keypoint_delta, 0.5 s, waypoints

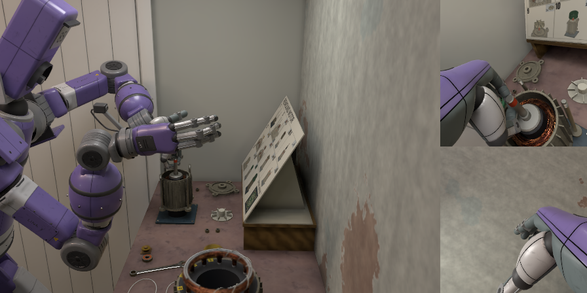R -49 257 861, 79 -18 59, 58 -10 -81, 96, tips 15 -12 123, 21 106 124, 4 106 125, -13 107 122. L -158 576 1329, 9 100 0, -51 4 -86, 0, tips 16 -39 105, 20 -48 107, 7 -45 63, -10 -43 56. Base. Camera 747, 0 35 94, 100 0 0

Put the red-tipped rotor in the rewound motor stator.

R501501499499500501499500501t500500500 L501495499494500490506499510t502512501i498482501m500501507r500502509 B500500500
